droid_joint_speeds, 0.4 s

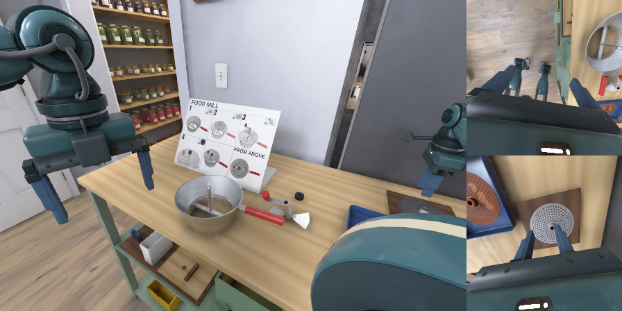R joints -54 69 90 58 61 -111 -79, 110 -774 104, 0 1 -100, 36 -93 -1, 40. L joints 117 3 -89 78 -64 98 -103, 412 -60 251, 0 0 -100, 0 -100 0, 110. Torso joints 356. Base. Camera 100 -57 452, 69 -56 -47, -63 -78 0

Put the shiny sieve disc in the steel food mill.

[0.04, 0.06, -0.09, -0.19, -0.02, 0.10, -0.10, 0.64, 0.00, 0.00, 0.00, 0.00, 0.00, 0.00, 0.00, 0.00, -0.001, 0.000, 0.000, 0.000]
